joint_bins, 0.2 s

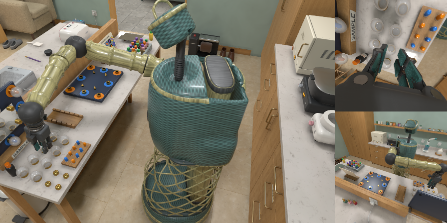R joints 106 9 86 96 96 90 17, 671 199 143, 16 -6 -99, -93 33 -17, 30. Torso joints 559. Base. Camera 149 870 1015, -4 -71 -70, -100 4 2

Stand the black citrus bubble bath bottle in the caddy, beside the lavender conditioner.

128 126 127 121 128 128 123 67 128 128 128 128
